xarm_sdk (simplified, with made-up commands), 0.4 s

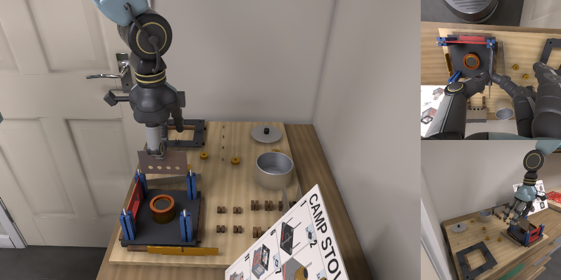R 566 119 186, 0 5 -100, 13 99 5, 0, tips 0 -12 175, 30 96 176, 0 8 177, -30 95 176. Base. Camera 646 -483 634, 5 81 -58, 100 -7 -2
arm.set_servo_cartesian([566.3, 118.7, 186.2, 177.4, -0.5, 172.3])
arm.set_gripper_position(0)
arm.move_thumb(0.0, -11.5, 175.0)
arm.move_index(30.3, 96.0, 176.0)
arm.move_middle(0.0, 7.9, 176.9)
arm.move_ring(-30.3, 94.9, 176.2)
base.move(0.0, 0.0, 0.0)

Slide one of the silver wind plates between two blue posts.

arm.set_servo_cartesian([566.1, 118.8, 177.5, 177.4, -0.4, 172.3])
arm.set_gripper_position(3)
arm.move_thumb(0.0, 4.6, 167.0)
arm.move_index(30.3, 95.7, 176.2)
arm.move_middle(0.0, -16.5, 163.6)
arm.move_ring(-30.3, 95.6, 175.7)
base.move(-0.1, 0.0, 0.0)
